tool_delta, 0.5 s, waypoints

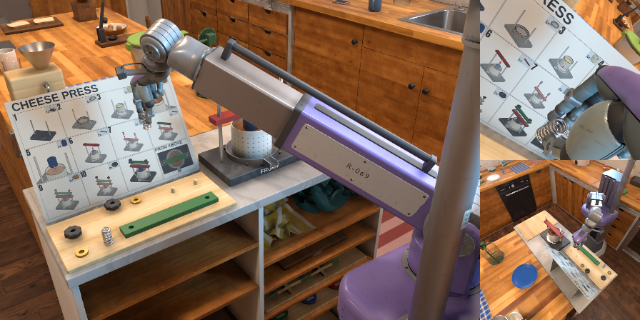R -233 469 1020, -1 100 0, -50 0 86, 13, tips 16 34 122, 23 63 123, 7 61 122, -8 29 64, -17 31 56. Camera 698, -2 50 86, 100 3 0

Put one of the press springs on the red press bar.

R305513432500499507487t501511496i499495499m500493497r500500499l501500501
